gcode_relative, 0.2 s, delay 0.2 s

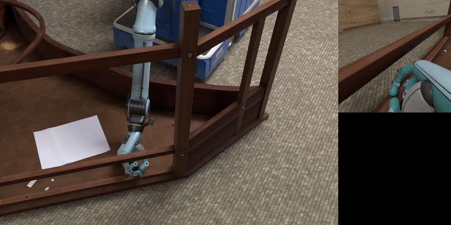R 972 313 48, 21 61 -76, 94 -34 -1, 0, tips 20 44 128, 28 64 131, 8 52 80, -11 48 72, -25 48 65. Camera 1666 824 1287, -60 -34 -72, -51 86 2

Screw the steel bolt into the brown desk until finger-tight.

G91 G1 X0.0 Y-1.0 Z-0.5 A0.2 B0.1 C-11.4 S0.0
M100 (thumb) -0.3 2.1 -0.2
M100 (index) -0.4 -0.5 1.3
M100 (middle) 0.0 1.0 -0.6
M100 (ring) -0.9 0.7 -2.0
M100 (little) -0.4 1.3 -1.7
